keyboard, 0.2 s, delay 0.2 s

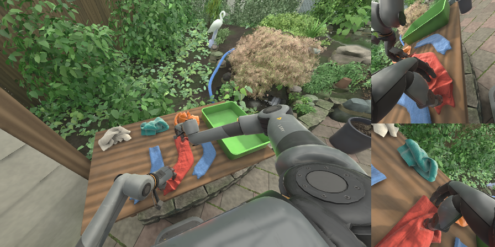R -37 664 499, 0 100 -1, -46 1 89, 47, tips 17 15 123, 26 78 125, 6 78 125, -15 79 121. L -90 662 207, -1 100 0, -59 0 -81, 47, tips 17 -15 123, 26 -79 124, 6 -78 124, -15 -79 121. Base. Camera 706, 0 73 68, 100 0 0

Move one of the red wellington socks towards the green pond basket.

R> d13 r17 w7 e1 L> a10 r17 s3
